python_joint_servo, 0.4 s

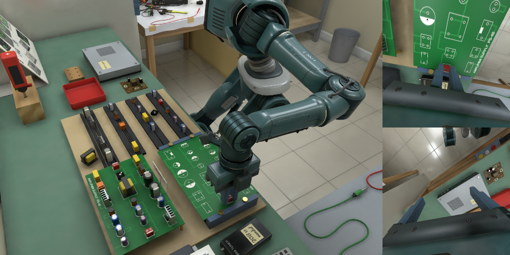R joints 116 55 -97 112 -71 97 -122, 401 -229 218, 0 0 -100, 0 100 0, 110. L joints 114 118 -107 99 -100 96 -87, 216 623 60, 0 1 -100, -94 -35 -1, 15. Torso joints 343. Base. Camera 371 1035 656, -12 -74 -66, -99 15 0
right.servo_j([2.026, 0.953, -1.699, 1.958, -1.235, 1.697, -2.131])
right.gripper.move(0.110)
left.servo_j([1.988, 2.054, -1.870, 1.726, -1.752, 1.667, -1.525])
left.gripper.move(0.015)
torso.move(0.343)
base.move(0.000, 0.000, 0.000)

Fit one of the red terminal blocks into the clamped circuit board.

left.servo_j([1.986, 2.054, -1.877, 1.725, -1.753, 1.658, -1.524])
left.gripper.move(0.025)
